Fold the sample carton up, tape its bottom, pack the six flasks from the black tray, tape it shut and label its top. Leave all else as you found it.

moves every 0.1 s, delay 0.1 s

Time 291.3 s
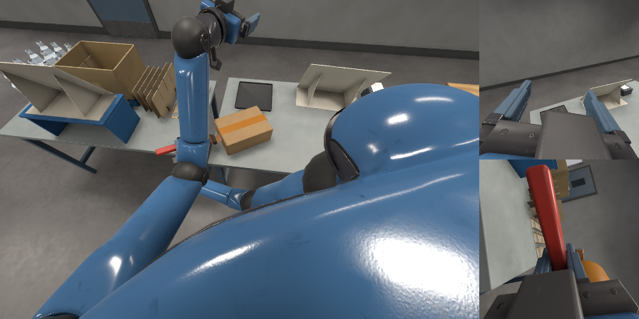C562 R420667368461497592509400501026e513647283 L500545394544507590586526456094e464605295 E470562

R517437504506503516500
R524438505505504517500
R531442507504505517500 L500500499
R537445509503506517500
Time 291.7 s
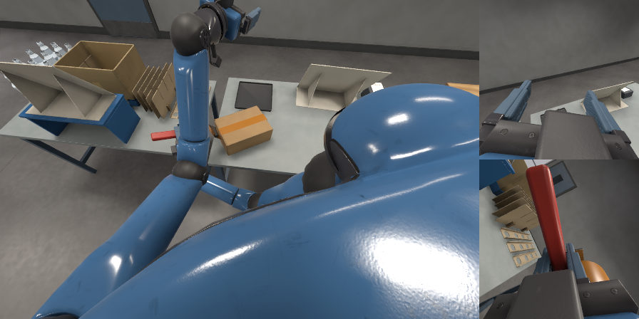C562 R430641371469483594534406494026e520649281 L500545394544507590586526456094e464605295 E470562

R543450511502507517500
R547455511501507517500
R551460511501508516500
R554464512500509516500
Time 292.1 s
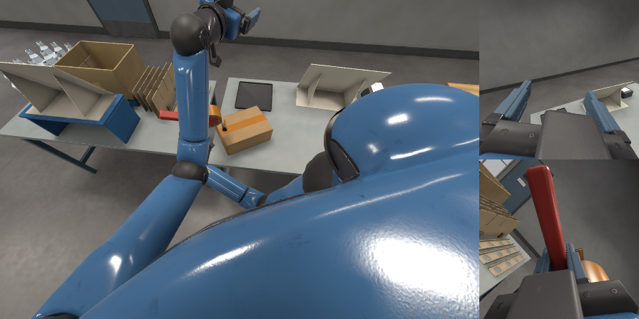C562 R451621376485476596557419488026e527650279 L500545394544507590586526456094e463605295 E470562

R556468512500509516500
R558471511500509515500
R560475510499510515500
R562477510499511515500
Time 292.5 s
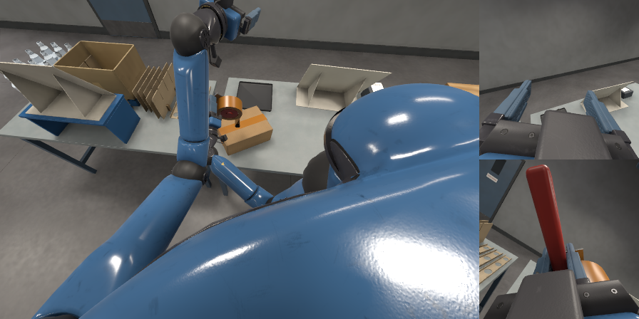C562 R476608381504476597574435481026e532651277 L500545394544507590586526456094e463605295 E470562

R563480509500511515500
R563482508500511515500
R563485506499511514500
R564487505500512514500
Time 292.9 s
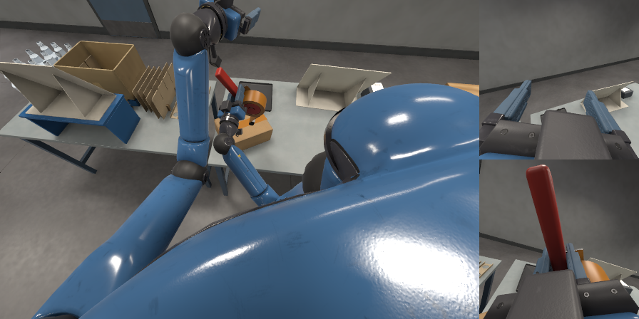C562 R504601384525481595583454468026e535651276 L500545394544507590586526456094e463605295 E470562

R565488504500513514500
R565489502500513514500
R565491501501513513500
R566492499502513513500
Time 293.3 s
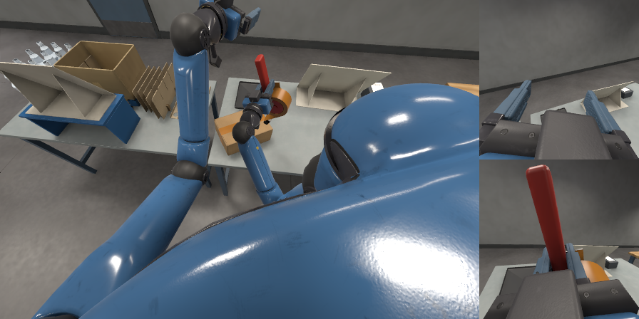C562 R533596386546488588584473452026e536651277 L500545394544507590586526456094e463605295 E470562

R566493498502514514500
R566495497502514514500
R566497496502514513500
R565498496502514513500
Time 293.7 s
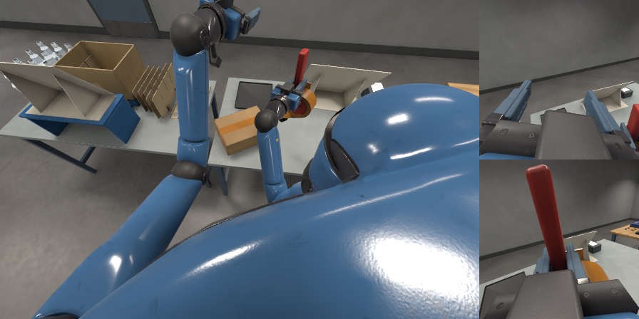C562 R563594384564497576576492435026e537650282 L500545394544507590586526456094e463605295 E470562

R565499496503514513500
R565501496503514513500
R564504497502513513500
R564507498501512514500
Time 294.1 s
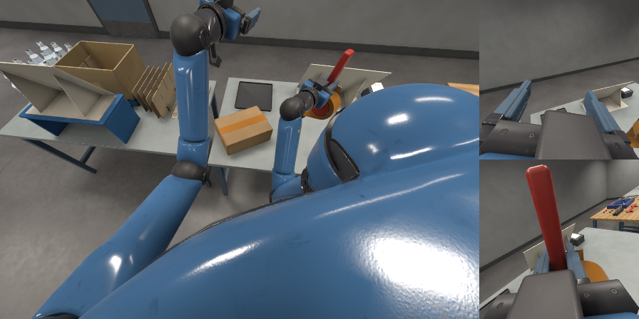C562 R591595383578508562561509422026e540649292 L500545394544507590586526456094e463605295 E470562

R564510500500511515500
R562514502500510516500
R560519504499509517500
R558524506497508518500
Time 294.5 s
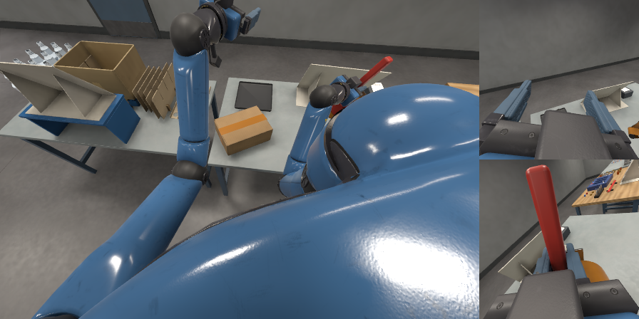C562 R619602383582527550545523414026e551645303 L500545394544507590586526456094e463605295 E470562

R555530507496506519500
R551536508495505521500
R546543508494504524500
R540548508493503526500
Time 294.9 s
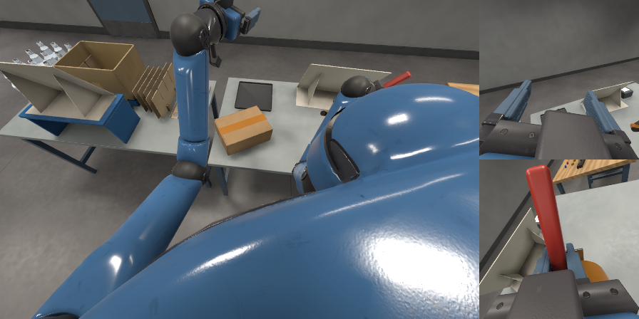C562 R642618387573555541529529409026e565637312 L500545394544507590586526456094e463605295 E470562

R532554505491503527500
R523558502490503529500
R512562497488502530500
R502563492487502530500
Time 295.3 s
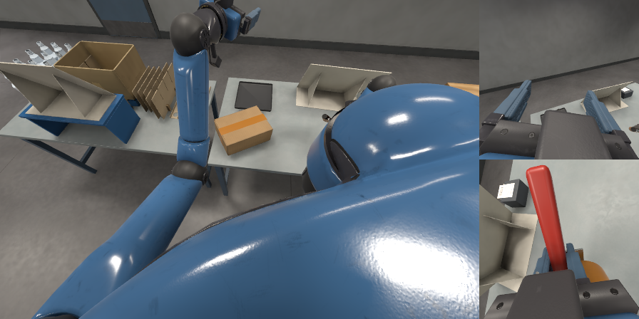C562 R653644388544585527514524404026e579628317 L500545394544507590586526456094e463605295 E470562

R492563487487502527500
R486558483487502524500
R484545483489502518500
R485531485492501512500
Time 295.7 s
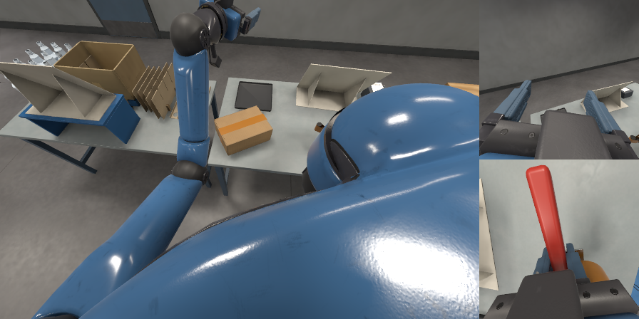C562 R648670382513599509504509400026e585622319 L500545394544507590586526456094e463605295 E470562

R486525486493500510500
R487523487493500509500
R492513492
R497503497498500502500
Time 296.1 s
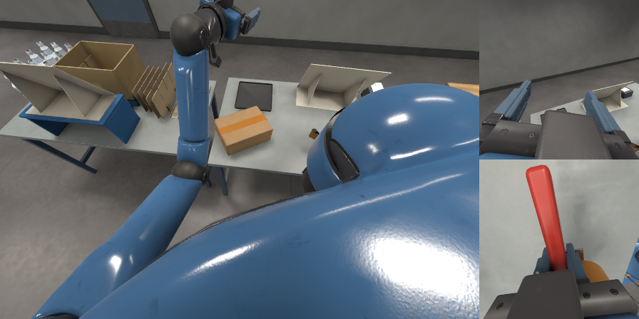C562 R643680377502600501504501400026e586622320 L500545394544507590586526456094e463605295 E470562

hold
hold
R499498499500500502500
hold
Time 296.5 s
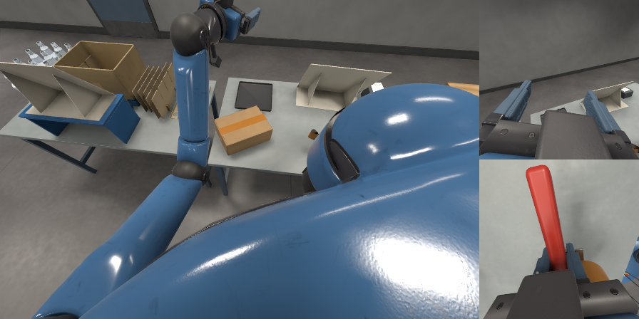C562 R643680377501600500504500400026e586621320 L500545394544507590586526456094e463605295 E470562

hold
L498500500
R500497500499500501500
hold
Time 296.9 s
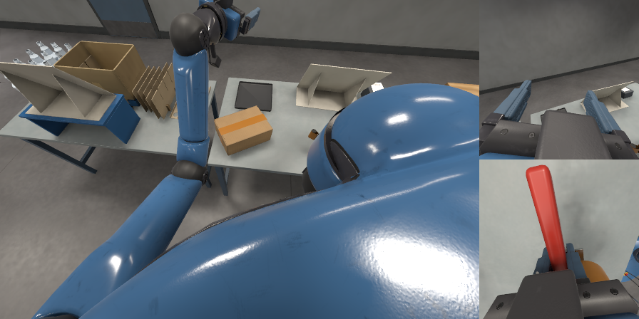C562 R643680377501600500504500400026e586621320 L499545395544507590586526456094e463605295 E470562

hold
hold
R499510499500500502500
R499521499
